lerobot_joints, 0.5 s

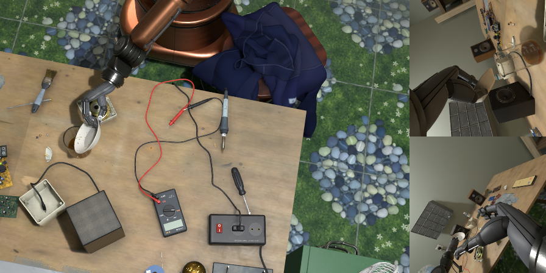R joints 58 9 6 130 109 65 -53, 424 -388 287, 71 69 14, 69 -66 -29, 81, tips 13 -10 103, 18 89 104, 3 90 105, -11 90 102. L joints -18 76 7 52 17 -22 -103, 766 -116 157, 87 24 -44, -37 90 -24, 0, tips 16 -33 104, 17 -44 106, 6 -43 105, -10 -43 101. Torso joints 51. Camera 1259 172 1775, -30 1 -95, -18 98 6
{"right_j1.pos": 58.3, "right_j2.pos": 9.0, "right_j3.pos": 5.5, "right_j4.pos": 129.9, "right_j5.pos": 108.8, "right_j6.pos": 65.1, "right_j7.pos": -52.6, "right_grip.pos": 100, "right_thumb_x.pos": 12.5, "right_thumb_y.pos": -10.3, "right_thumb_z.pos": 103.3, "right_index_x.pos": 17.8, "right_index_y.pos": 89.0, "right_index_z.pos": 104.3, "right_middle_x.pos": 3.3, "right_middle_y.pos": 89.6, "right_middle_z.pos": 105.3, "right_ring_x.pos": -10.5, "right_ring_y.pos": 89.9, "right_ring_z.pos": 102.2, "left_j1.pos": -18.0, "left_j2.pos": 76.1, "left_j3.pos": 7.4, "left_j4.pos": 52.3, "left_j5.pos": 16.9, "left_j6.pos": -21.6, "left_j7.pos": -103.4, "left_grip.pos": 0, "left_thumb_x.pos": 16.5, "left_thumb_y.pos": -32.9, "left_thumb_z.pos": 103.5, "left_index_x.pos": 17.0, "left_index_y.pos": -44.0, "left_index_z.pos": 106.0, "left_middle_x.pos": 5.8, "left_middle_y.pos": -42.6, "left_middle_z.pos": 105.0, "left_ring_x.pos": -9.7, "left_ring_y.pos": -43.0, "left_ring_z.pos": 101.2, "t1.pos": 50.6}

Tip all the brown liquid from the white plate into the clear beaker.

{"right_j1.pos": 58.2, "right_j2.pos": 9.0, "right_j3.pos": 5.5, "right_j4.pos": 129.9, "right_j5.pos": 108.8, "right_j6.pos": 65.1, "right_j7.pos": -52.7, "right_grip.pos": 100, "right_thumb_x.pos": 12.5, "right_thumb_y.pos": -10.3, "right_thumb_z.pos": 103.3, "right_index_x.pos": 17.8, "right_index_y.pos": 89.0, "right_index_z.pos": 104.3, "right_middle_x.pos": 3.3, "right_middle_y.pos": 89.6, "right_middle_z.pos": 105.3, "right_ring_x.pos": -10.6, "right_ring_y.pos": 89.9, "right_ring_z.pos": 102.2, "left_j1.pos": -3.8, "left_j2.pos": 79.5, "left_j3.pos": 29.8, "left_j4.pos": 55.6, "left_j5.pos": -7.1, "left_j6.pos": -26.0, "left_j7.pos": -85.4, "left_grip.pos": 0, "left_thumb_x.pos": 17.7, "left_thumb_y.pos": -65.2, "left_thumb_z.pos": 84.7, "left_index_x.pos": 15.8, "left_index_y.pos": -20.3, "left_index_z.pos": 93.6, "left_middle_x.pos": 4.2, "left_middle_y.pos": -33.0, "left_middle_z.pos": 99.5, "left_ring_x.pos": -9.4, "left_ring_y.pos": -40.1, "left_ring_z.pos": 99.7, "t1.pos": 51.0}
